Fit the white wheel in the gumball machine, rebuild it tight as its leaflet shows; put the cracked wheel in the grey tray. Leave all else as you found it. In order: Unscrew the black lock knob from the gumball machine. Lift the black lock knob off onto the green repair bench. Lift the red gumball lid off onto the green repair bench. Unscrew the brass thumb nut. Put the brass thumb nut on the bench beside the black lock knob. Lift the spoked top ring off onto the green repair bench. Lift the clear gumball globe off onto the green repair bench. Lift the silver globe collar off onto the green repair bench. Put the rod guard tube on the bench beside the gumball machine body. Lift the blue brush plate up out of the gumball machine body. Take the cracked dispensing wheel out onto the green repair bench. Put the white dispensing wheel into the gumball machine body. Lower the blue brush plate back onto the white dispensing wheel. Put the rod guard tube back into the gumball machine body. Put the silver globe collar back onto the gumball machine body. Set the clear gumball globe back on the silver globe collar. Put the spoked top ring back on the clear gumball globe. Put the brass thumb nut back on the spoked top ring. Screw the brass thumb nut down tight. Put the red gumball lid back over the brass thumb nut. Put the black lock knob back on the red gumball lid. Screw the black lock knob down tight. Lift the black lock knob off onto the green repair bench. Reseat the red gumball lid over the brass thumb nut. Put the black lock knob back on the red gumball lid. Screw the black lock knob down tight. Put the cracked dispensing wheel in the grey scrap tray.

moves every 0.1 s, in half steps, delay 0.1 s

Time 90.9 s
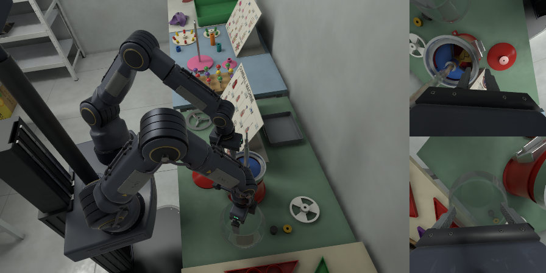C550 R510730349500600500542500591105e468605339 L501717405504600498409504542032e442607424

L497500503
hold
hold
hold
R498504501 L502514499
R498514501 L508528498
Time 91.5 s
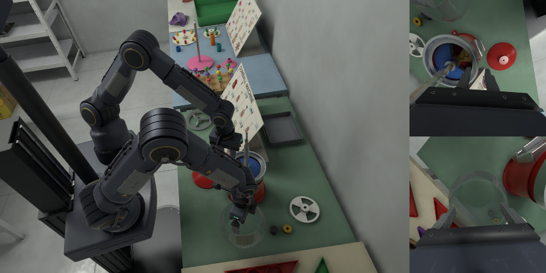C550 R510730349500600500542500591105e469605339 L501717405504600498409504542032e443607424

R498520501 L508536498
R498520501 L504534499
R498516501 L498528501
R496510501 L498518501
R498504501 L496510501
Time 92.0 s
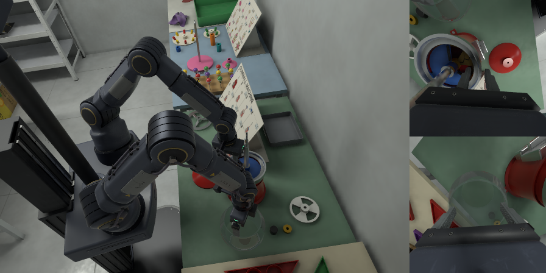C550 R510735349500600500542500591105e472608340 L503726404504600498409504542032e447612423

R498500501 L498502501
hold
R498500501500500500490 L498498501500500500468
R498500501500500500490
R498500501500500500490
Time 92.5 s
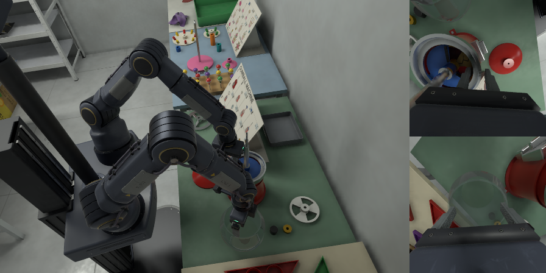C550 R510735349500600500542500591104e472608340 L503727404504600498409504542032e447613423

hold
R498498501500500500493
hold
hold
hold
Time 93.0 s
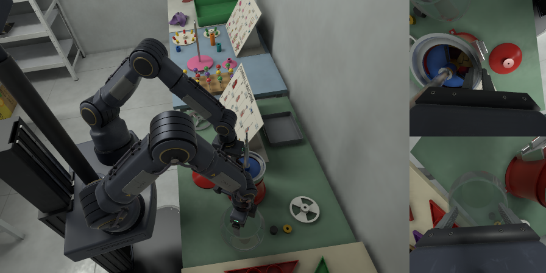C550 R510736349500600500542500591090e472609340 L503727404504600498409504542018e447613423

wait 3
R497498503
R497498505
hold
hold
R496498501
hold
R498496501 L498496501
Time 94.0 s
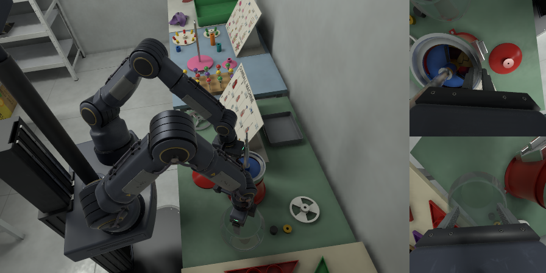C550 R510736350500600500542500591088e472608341 L503727404503600498409504542018e448613423

R498492501 L498482501
R498484501 L498466501
R496474501 L494452502e480478517
R498466501 L490440503
R498458501 L485420507
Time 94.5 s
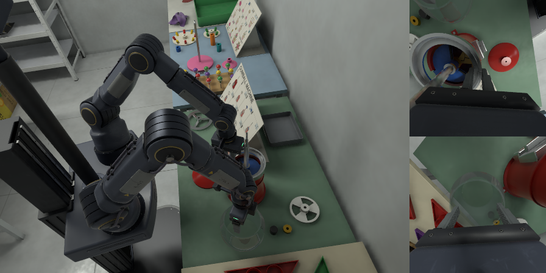C550 R510732350500600500542500591088e470607340 L502719405504600498409504542018e445610424

R499452503502502499460 L484400508
R499452509506506500460 L487392506
R501454516511512501460 L494390502
R506460523516520503500 L498390501
R507466529521526506460 L500392500
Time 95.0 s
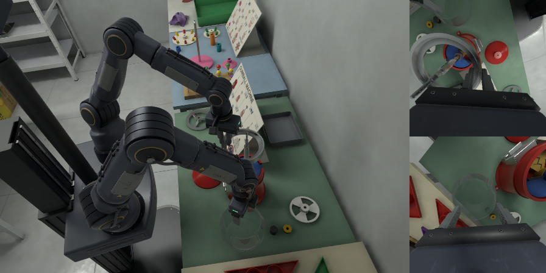C550 R510719353499600508551493586070e462600335 L500689406504600498409504542018e430597430

R507470534525530506470 L499394503500502500500
R507472535526532508500 L496396506500504500500
R508476537526530508500 L487414517500510500500
R508476537527530510500 L478434535499520498500
R507476535525530513500 L465454560500536500500
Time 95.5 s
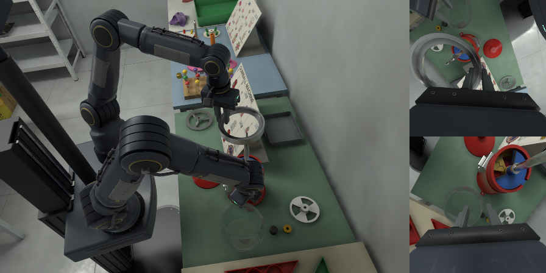C550 R513712362497595531573481565040e461600329 L498666409503600498413504549018e422593435

R508474537526530515500 L454470578502548499500
R507476535526528515500 L455496582502554499500
R507476535526528517500 L462520578502556499500
R507476535525528519500 L473552566500556500500
R507476535525526519500 L479576557500556500500
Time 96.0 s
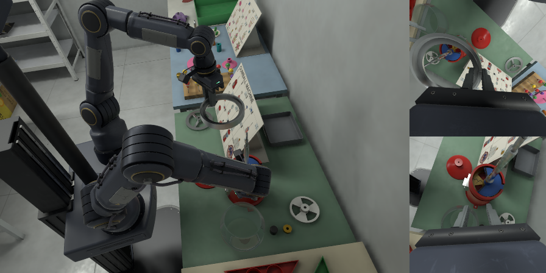C550 R516706372495584554591482538040e464602325 L488668429502600498447503585018e413590448

R509476535525526519500 L483590552500552500500
R507476535524524522500 L486592547500550500500
R506480536522522522500 L487594544500550500500
R505484540521520520500 L488596546500552500500
R502494539518514515500 L488596546500550500500
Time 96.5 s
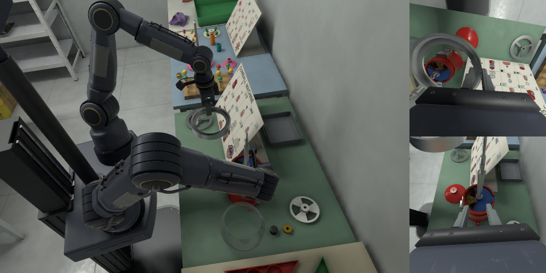C550 R518700382493569572599495514040e467606323 L485694443500600498494502600018e419594455

R500502538512510511500 L488596546500550500500
R498508532506506506500 L488596546499552498500
R495510525503502503500 L487592544497550499500
R495508518 L485596545498550501500
R497504511 L488596546498552501500
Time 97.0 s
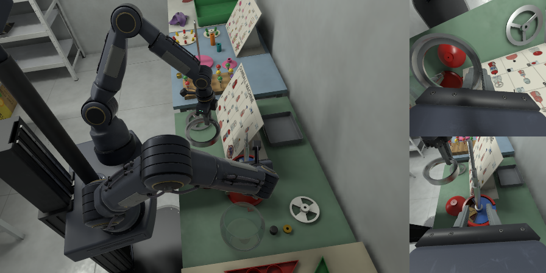C550 R518702390493564576600500509040e471609325 L482721455498600498541503591018e431604464

R499502504 L487592544498550501500
R498500501 L487596544498550501500
L489596544499548498500
L488594540499544498500
L490582527498530501500
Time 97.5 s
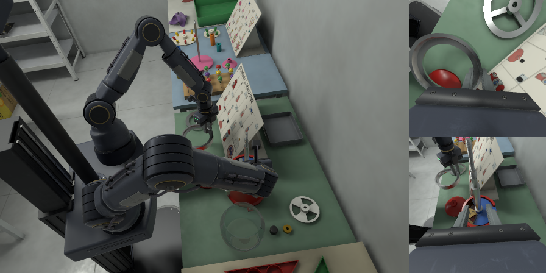C550 R518703390493564576600500509040e471609325 L479748467498600498577503564018e442621475

L494568515498516501500
L499542504500506500500
L498522501
L497510499
hold
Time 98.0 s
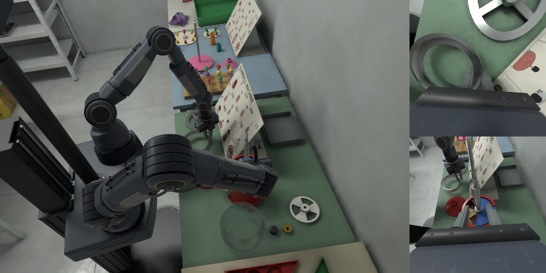C550 R518703390493564576600500509040e471609325 L479760469497600498582503557018e447630477

hold
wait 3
L499496498499500503500
hold
hold
L497498499
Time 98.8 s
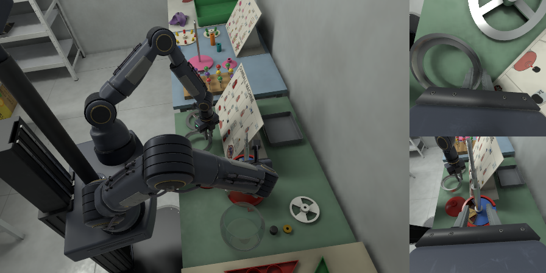C550 R518703390493564576600500509040e471609325 L479759469496600497582504558018e447630477

hold
R497500499 L497498499
R498508507 L497506499500500500500
R495518518 L497514499
R495528529 L499520498502500499500
R494536533 L499520498
R495534529 L499516496
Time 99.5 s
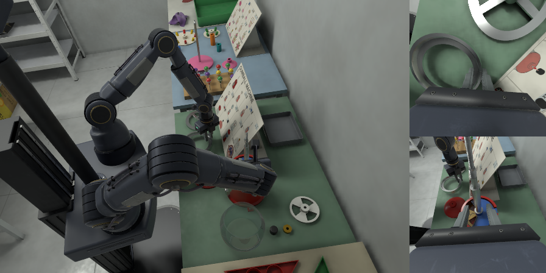C550 R518708395493564576600500509040e475612328 L479763468497600498582503558018e449633476

R496526520 L497512499500500500500
R497520509 L497506499
R497514505
hold
hold
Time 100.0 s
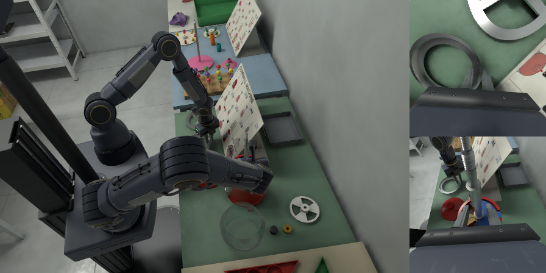C550 R517714399493564576600500509040e478616329 L479766468498600499582502558018e450634475

R499498498500500500460 L497500499500500500515
hold
hold
hold
hold
